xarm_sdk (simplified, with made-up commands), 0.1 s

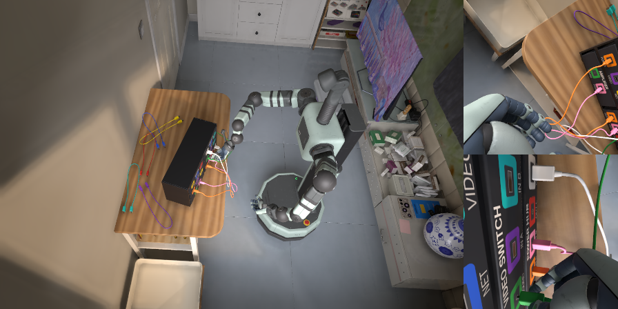R 619 -24 115, 93 31 -19, -19 -3 -98, 0, tips 4 34 103, 13 49 106, 5 38 53, -8 36 47. L 416 306 219, 28 -94 -19, -43 -29 85, 24, tips 12 -21 104, 18 -58 106, 3 -57 105, -10 -58 102. Base. Camera 674 965 1658, -10 -54 -83, -99 9 5
right.set_servo_cartesian([619.3, -24.4, 114.6, -100.9, 1.8, -71.7])
right.set_gripper_position(0)
right.move_thumb(4.0, 33.6, 102.6)
right.move_index(13.1, 49.4, 106.1)
right.move_middle(5.4, 37.8, 52.6)
right.move_ring(-8.4, 36.0, 46.8)
left.set_servo_cartesian([415.5, 306.2, 219.3, 102.4, -28.9, 10.2])
left.set_gripper_position(249)
left.move_thumb(12.4, -21.4, 104.1)
left.move_index(17.6, -57.9, 105.6)
left.move_middle(3.5, -57.3, 105.1)
left.move_ring(-10.4, -57.8, 102.2)
base.move(0.0, 0.0, 0.0)

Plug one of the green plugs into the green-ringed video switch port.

right.set_servo_cartesian([628.1, -25.5, 118.1, -100.3, 1.7, -72.2])
right.set_gripper_position(1)
right.move_thumb(16.6, 61.0, 89.1)
right.move_index(20.0, 17.5, 88.2)
right.move_middle(5.3, 38.1, 53.3)
right.move_ring(-8.4, 36.0, 46.7)
left.set_servo_cartesian([416.6, 305.9, 218.9, 102.5, -28.8, 10.2])
left.set_gripper_position(248)
left.move_thumb(12.6, -21.1, 104.1)
left.move_index(17.6, -57.8, 105.6)
left.move_middle(3.5, -57.5, 105.1)
base.move(0.1, 0.0, 0.0)
